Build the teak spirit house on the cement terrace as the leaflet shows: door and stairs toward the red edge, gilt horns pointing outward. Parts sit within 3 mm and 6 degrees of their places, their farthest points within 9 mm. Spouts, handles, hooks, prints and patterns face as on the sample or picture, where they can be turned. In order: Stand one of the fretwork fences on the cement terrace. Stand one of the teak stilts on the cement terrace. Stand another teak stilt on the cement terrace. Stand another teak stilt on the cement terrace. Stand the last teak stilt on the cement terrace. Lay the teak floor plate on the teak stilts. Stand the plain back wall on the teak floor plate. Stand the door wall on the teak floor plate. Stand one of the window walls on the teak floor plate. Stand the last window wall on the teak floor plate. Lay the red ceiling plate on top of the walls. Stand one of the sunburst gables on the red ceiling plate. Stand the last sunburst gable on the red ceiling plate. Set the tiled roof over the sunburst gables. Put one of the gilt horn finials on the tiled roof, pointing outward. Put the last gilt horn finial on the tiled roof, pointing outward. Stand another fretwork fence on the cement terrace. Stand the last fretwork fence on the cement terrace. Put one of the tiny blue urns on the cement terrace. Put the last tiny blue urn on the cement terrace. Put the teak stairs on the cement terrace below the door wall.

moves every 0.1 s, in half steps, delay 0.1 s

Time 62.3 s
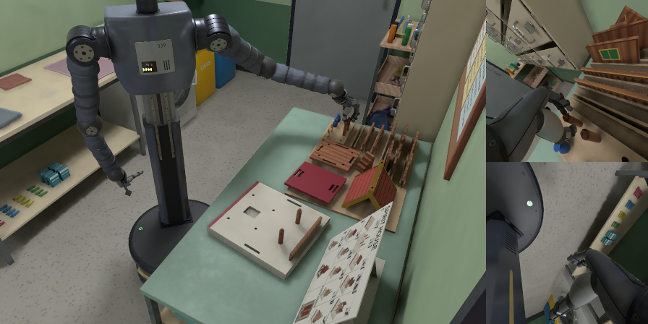C538 R366814616548539579430571508096t515488623i521606624m504606625r487607622l472604602e353698563 L628729621505600504414506450027t515474625i524432626m506432625r490460566l479461559e527669630

Lt500495500i500506500m500505500
Lt500495500i500506500m500505500
Lt500495500i500506500m500505500
Lt500494500i500507500m500505500
Lt500499499i500501499m500505500
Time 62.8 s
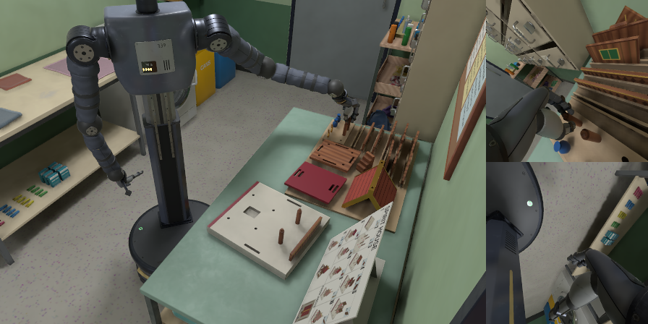C538 R366814616548539579430571508096t515488623i521606624m504606625r487607622l472604602e353698563 L628729621505600504414506450011t515467625i524441626m506439625r490460566l479461559e527669630

Lt501492497i499504498m500502498
Lt502484495i498507497m500505497r500500497l501499498
Lt502481494i498508497m500505497
Lt501486496i498507498r500500497l501500497
Li498508497r500500497l500500498
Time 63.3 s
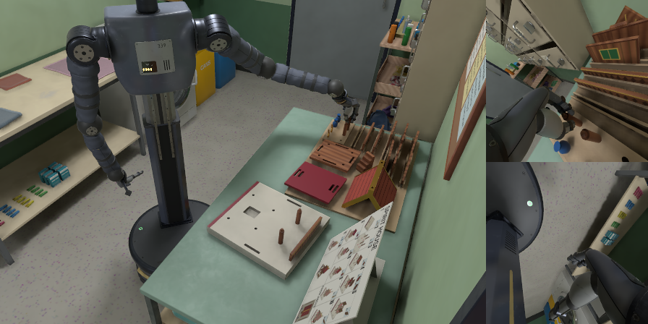C538 R366814616548539579430571508096t515488623i521606624m504606625r487607622l472604602e353698563 L628729621505600504414506450007t515464625i524443626m506441625r490460564l479460558e527669630

Lr500500497l500500498
Lt501486495m500506497r500500497l500500498
Lr500500497l500499498
Ll500499498
L500492500t502485495i498508497m499507497r500499498l500499498
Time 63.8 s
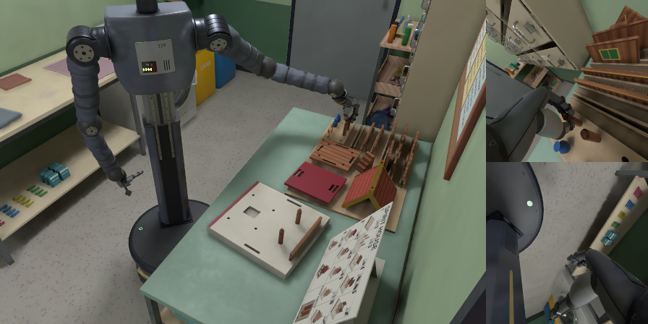C538 R366814616548539579430571508096t515488623i521606624m504606625r487607622l472604602e353698563 L628729621505600504414506450007t515465624i524443626m506441625r490460559l479460554e527669630

L500476500r500499498l500499498
L500452500t502484495i498509497l500499498
L498424501500504500500m500507497r499499499
L497406499500514500500t502484494e497468538
L495400496500524500500t502483493i498510496r499499499e496462543
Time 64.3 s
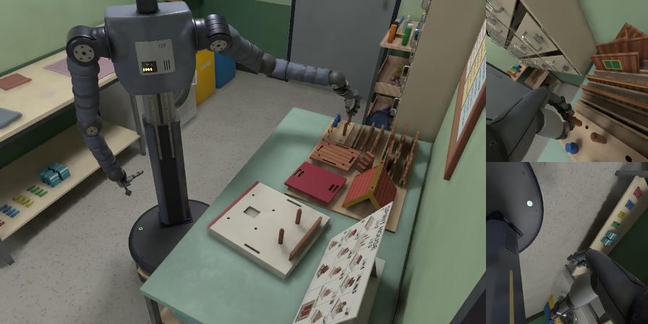C538 R366814616548539579430571508096t515488623i521606624m504606625r487607622l472604602e353698563 L628719621505600503413506451007t515464624i524443626m505442625r490459557l478459552e527667633

L483410477500530500500t502482493m500508496r500498499e488472538
L466432450500534500500e480486531
L452460431500532500500e476498524
L441482418500528500500e476506515
L436494414501528502500e478510510
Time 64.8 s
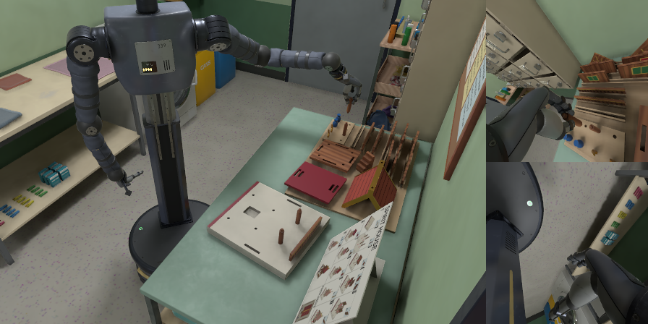C538 R366814616548539579430571508096t515488623i521606624m504606625r487607622l472604602e353698563 L621698611507600502403507476006t515464624i524444626m506442625r490457556l478458551e523661643

L436500414499528503500e483508507
L437502411498528501500e488506504
L437502411498528501500
L437502411498528501500
L437500411500528500500
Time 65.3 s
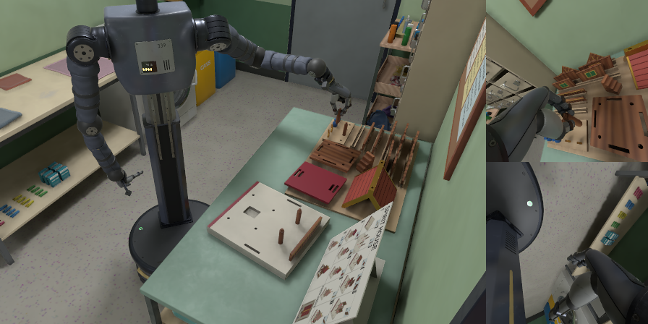C538 R366814616548539579430571508096t515488623i521606624m504606625r487607622l472604602e353698563 L602698584507600500400507505006t515464624i524444626m506442625r490457556l478458551e519663644

L437500411501530502500e510500493
L437500411499530503500e518496491
L437502411498528501500e519498485
L437502411498528501500e524500481
L437502411498528501500
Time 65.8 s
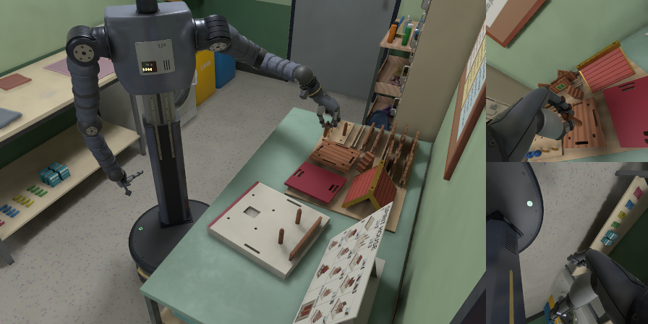C538 R366814616548539579430571508096t515488623i521606624m504606625r487607622l472604602e353698564 L584698560507600499405507532006t515464624i524444626m506442625r490457556l478458551e522663641

L435504412500528500500
L436510414500528500500
L438516413499530503500
L439522415499530503500e536498456
L439528415498528501500e534502453
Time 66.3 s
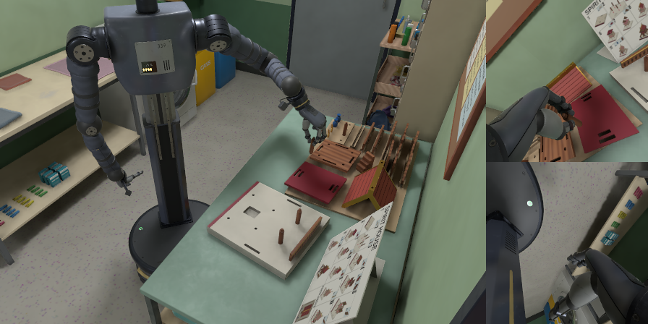C538 R366814616548539579430571508096t515488623i521606624m504606625r487607622l472604602e353698563 L566701536505600497418506556006t515464624i524444626m506442625r490457556l478458551e530664632

L440532417498528501500
L440536417500528500500
L441536416500528500500
L440538417498530501500t501483494
L440538417498530501500
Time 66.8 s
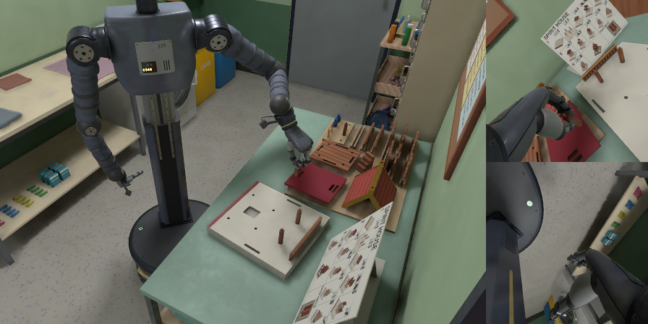C538 R366814616548539579430571508096t515488623i521606624m504606625r487607622l472604602e352698563 L550710513505600496435506576006t515464624i524444626m506442625r490457556l478458551e537668616

L440538417498528501500
L441536418498528501500
L442534422498526501500
L453528437499522503500
L468520456498516501500
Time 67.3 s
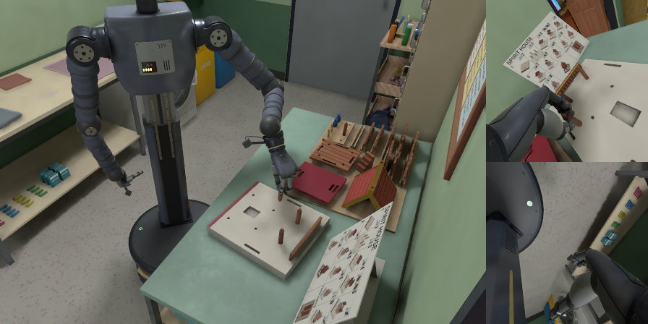C538 R366814616548539579430571508096t515488623i521606624m504606625r487607622l472604602e352698563 L534720491503600495457506590006t515464624i524444626m506442625r490457556l478458551e534677597

L483510477498508501500
L494504492
L499500498500500500500
hold
hold
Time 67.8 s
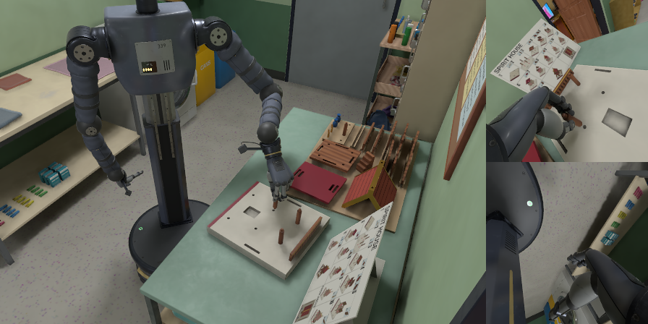C538 R366814616548539579430571508096t515488623i521606624m504606625r487607622l472604602e352698563 L530722486503600495462506592006t515464624i524444626m506442625r490457556l478458551e532680592

L497506506497500499500
L495510512492500498500
L494514510
L497516506497500499500
L498518501
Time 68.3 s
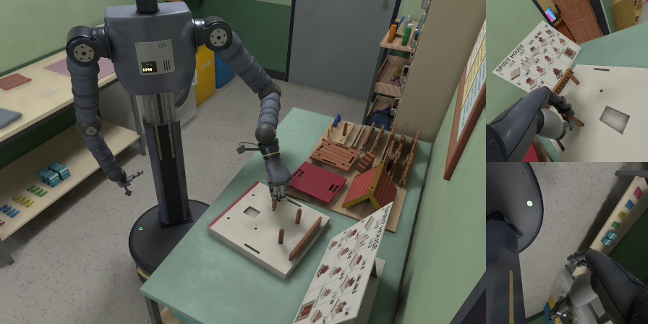C538 R366814616548539579430571508096t515488623i521606624m504606625r487607622l472604602e352698563 L529724488504600491462510592006t515464624i524444626m506442625r490457556l478458551e530680595

L500516500
L500516500
L501522502
L501524502
L501524502
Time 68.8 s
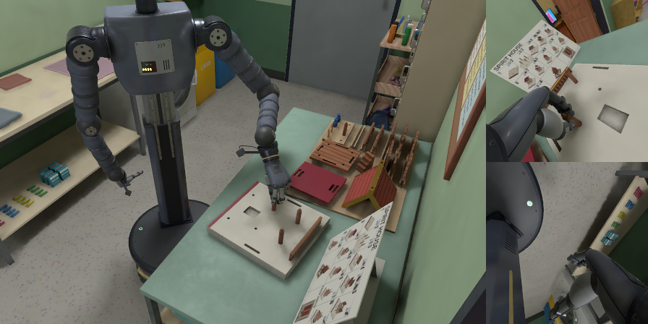C538 R366814616548539579430571508096t515488623i521606624m504606625r487607622l472604602e352698563 L529727488504599490462511592006t514464624i524444625m506442625r490457556l478458551e529681595

hold
hold
L501514502
L501510502
L501508502
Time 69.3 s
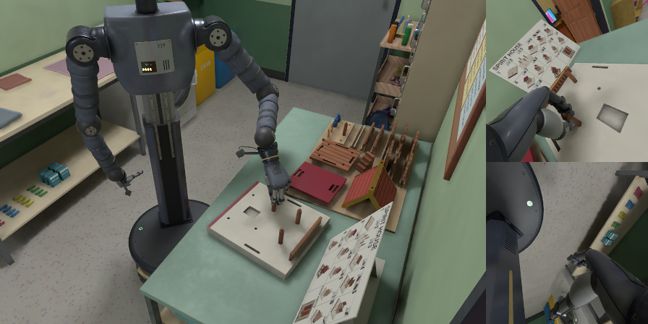C538 R366814616548539579430571508096t515488623i521606624m504606625r487607622l472604602e352698563 L529728488504599490462511592006t514464624i524444625m506442624r490457556l478458551e529682595

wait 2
L501506502t501491498i499505499m500504499
L501504502500500500500t500501500i500501500m500501500
L500502500t500502500i500499500m500499500
L500500500t500503500i500497500m500497500
L500488500t500503500i500496500m500496500
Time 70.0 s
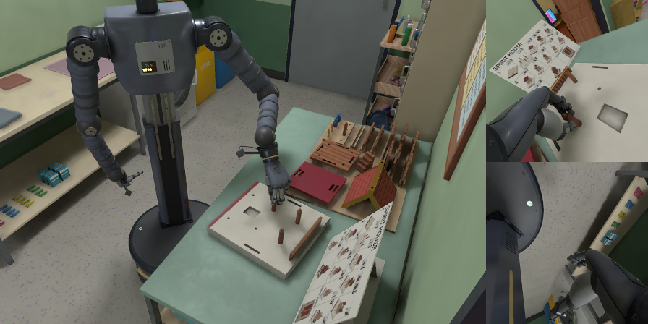C538 R366814616548539579430571508096t515488623i521606624m504606625r487607622l472604602e352698563 L529728488504599490462511592010t514466624i524443626m506440625r490457556l478458551e529682596

L501470502t500507500i501489500m500492500r500501502l500501501
L505442504t500509500i499488499m500490500r500503503l500501504
L512428514500496500500i499491499m500493500r500501505l500501503
L531448540500484500500i499496500r500501503l501501505
L549478567501472502500t501502500r500500502l501501504
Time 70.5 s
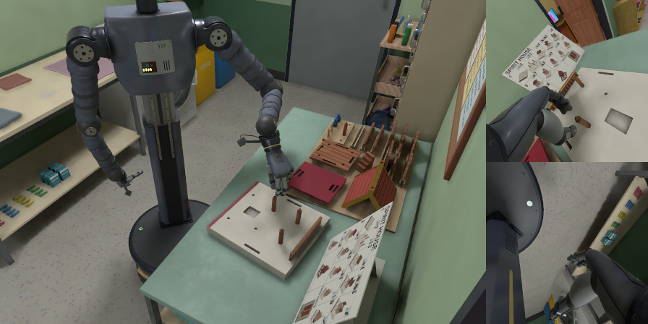C538 R366814616548539579430571508096t515488623i521606624m504606625r487607622l472604602e352698563 L530717489504599490461511592030t514475624i524430625m506430625r490459559l478460554e532679596

L558496580501466502500r500501505l500500503
L562500582500466500500l500500502
L563502584502466499500r500500504e500474568
L562504582503466501500r500500502
L562504582501466502500l501501501
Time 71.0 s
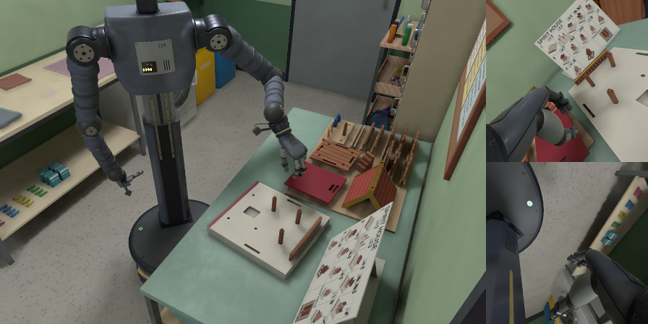C538 R366814616548539579430571508096t515488623i521606624m504606625r487607622l472604602e352698563 L548714513506600492433510574032t515477624i524429626m506429625r490460565l478460559e533673614

L563502584500466500500
L563502584502466499500
L562504582502466499500
L562504582502466499500
L563502584501466502500e477490537
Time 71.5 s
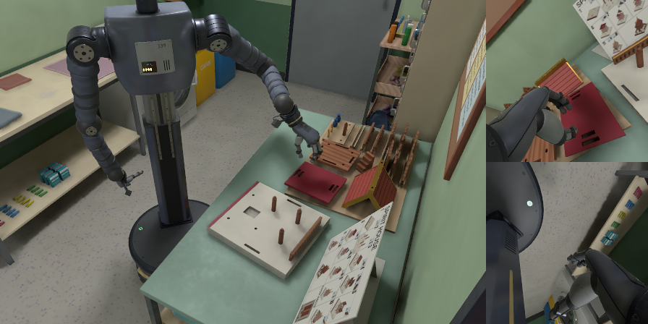C538 R366814616548539579430571508096t515488623i521606624m504606625r487607622l472604602e352698563 L565715535507600494413509549032t515477624i524429626m506429625r490460566l479461560e528669630

L563502584501466502500e479488534
L562504582502466499500e478494527
L562504582502466499500
L562502582500466500500
L562502582500466500500
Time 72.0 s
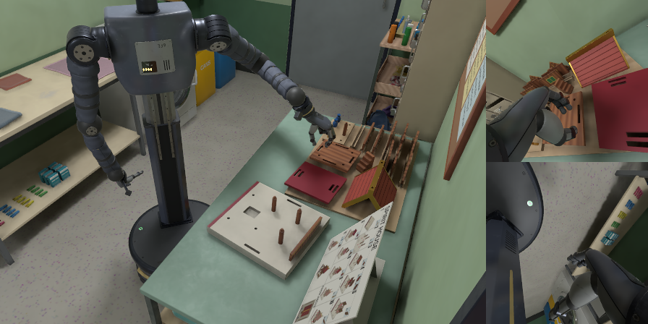C538 R366814616548539579430571508096t515488623i521606624m504606625r487607622l472604602e353698563 L583716559508600497402508519032t515477624i524429626m506429625r490460566l479461560e521667638

L562502582503466501500e493498508
L562502582503466501500e500494504
L564502582502466499500e501496502
L562502582500466500500e504500498
L562502582500466500500e509500495
